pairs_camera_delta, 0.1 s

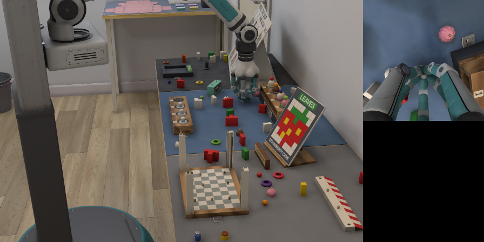R 246 -98 1931, 3 91 42, 34 39 -86, 10, tips 0 -13 147, 13 -5 147, 8 11 147, -7 9 147, -12 -4 146. Base. Camera 756, -3 -91 -42

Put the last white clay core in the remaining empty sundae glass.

position x=-1 y=-9 z=-4 grip=-10 thumb thumb_x=+0 thumb_y=+7 thumb_z=-3 index index_x=-10 index_y=+4 index_z=-6 middle middle_x=-7 middle_y=-10 middle_z=-6 ring ring_x=+6 ring_y=-9 ring_z=-6 little little_x=+9 little_y=+3 little_z=-6 | base forward=+0 left=+0 turn_left=+0.0
